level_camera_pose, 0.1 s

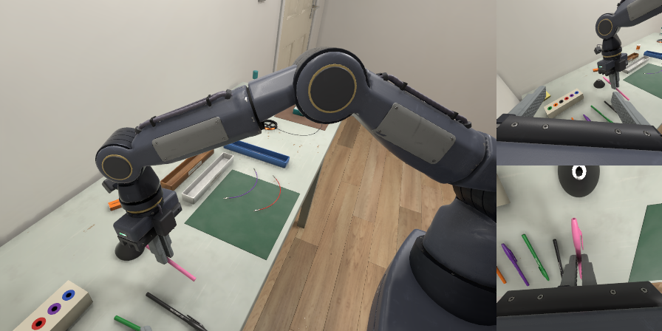R -131 485 343, 18 98 -9, 46 0 89, 7. L -133 317 99, -53 28 80, 85 24 47, 110. Camera 561, 4 60 80, 100 -7 0
R467621336518598491546500589007 L467579275447528580585524547110

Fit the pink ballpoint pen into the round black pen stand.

R464614338502600500532500595000
